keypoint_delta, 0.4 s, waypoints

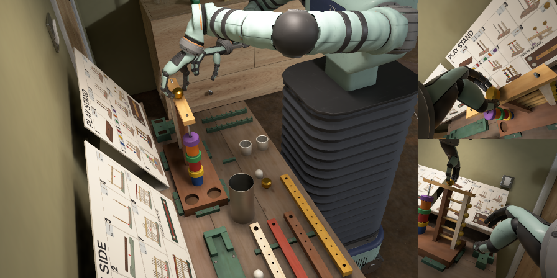R -73 672 1137, -27 71 -65, -85 -50 -19, 46, tips 12 10 105, 18 69 105, 4 68 105. L -137 576 903, 0 100 1, 85 -1 53, 29, tips 13 -18 104, 18 -60 105, 3 -60 105. Base. Camera 882, -6 64 77, 100 9 0

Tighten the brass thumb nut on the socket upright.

R500500500500500501501500501t500499500i500500500 L500499504472501522527500470t500501500i500499500m500499500 B500500500
